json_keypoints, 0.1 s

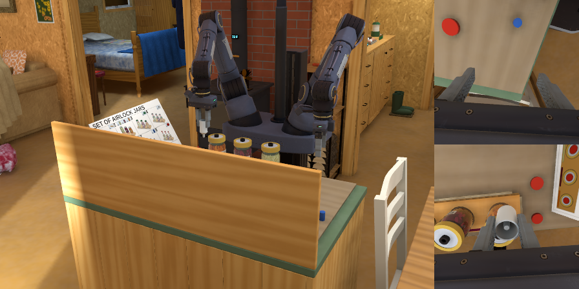R 441 -129 216, 1 -1 -100, 0 -100 1, 31. L 362 342 161, 0 0 -100, -99 -17 0, 92. Base. Camera 1903 857 783, -79 -50 -35, -52 85 -3
{"right": {"points": [439.9, -128.4, 336.4, 440.6, -103.8, 216.2, 440.8, -154.8, 216.6]}, "left": {"points": [362.4, 342.7, 280.6, 307.1, 332.9, 160.7, 417.7, 351.8, 160.6]}, "base": [0.0, 0.0, 0.000]}

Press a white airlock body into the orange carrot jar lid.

{"right": {"points": [398.3, -113.6, 355.9, 398.3, -104.6, 235.9, 398.4, -124.6, 236.0]}, "left": {"points": [362.3, 342.6, 280.7, 307.1, 332.9, 160.7, 417.6, 351.8, 160.7]}, "base": [-0.1, 0.0, 0.000]}
